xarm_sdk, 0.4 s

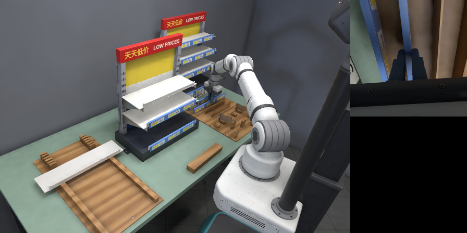R 526 -554 41, 0 0 -100, -98 20 0, 9. Base. Camera -20 883 937, 40 -72 -57, -84 -53 8
arm.set_servo_cartesian([525.5, -553.7, 40.6, -179.7, 0.0, -101.8])
arm.set_gripper_position(71)
base.move(0.0, 0.0, 0.0)

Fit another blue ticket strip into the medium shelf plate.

arm.set_servo_cartesian([525.0, -553.4, 79.5, -179.7, 0.0, -101.8])
arm.set_gripper_position(0)
base.move(0.1, 0.0, 0.0)
